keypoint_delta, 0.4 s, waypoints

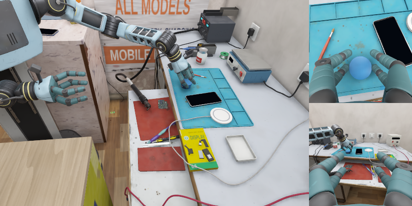R -225 387 490, 97 2 25, 25 0 -97, 66, tips 19 -41 131, 19 41 132, -19 41 132, -19 -41 131. L 185 514 723, 57 82 -3, -6 0 -100, 36, tips 19 27 131, 19 -25 131, -19 -32 132, -19 32 131. Camera 637, 3 68 73, 100 -4 0

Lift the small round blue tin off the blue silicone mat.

R501499500499501505501501496t500500500i500501500m500501500r500499500 L498476498500500496501500505t500501500i500497500m500510499r500490499
